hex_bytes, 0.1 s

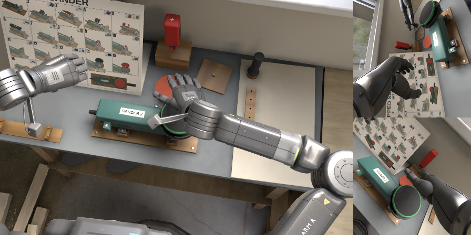R 9 978 396, -9 100 -2, -16 0 99, 40, tips 72 89 83, 26 140 101, 4 147 108, -17 139 103, -37 119 90. L -280 921 465, -17 86 47, -94 0 -35, 63, tips 15 -8 124, 21 -86 126, 4 -86 126, -12 -86 121, -28 -88 109. Base. Camera 1143, 0 93 36, 100 0 0

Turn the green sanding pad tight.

800800800800800800AC280D7E481D7EA7BC8487FF7E581C80080080080080080080080080080080080056D800800800800800800800800800800800800800800800800800800
